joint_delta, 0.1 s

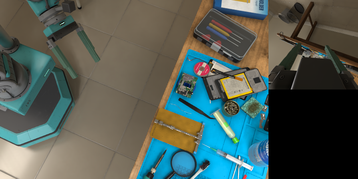R joints -44 -6 -6 30 -46 22 -116, 446 63 26, 73 -41 -55, 26 91 -33, 80. Torso joints 146. Camera 695 -180 683, -13 33 -93, 92 39 1

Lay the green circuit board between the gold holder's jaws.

R502500496503502496507500 T526
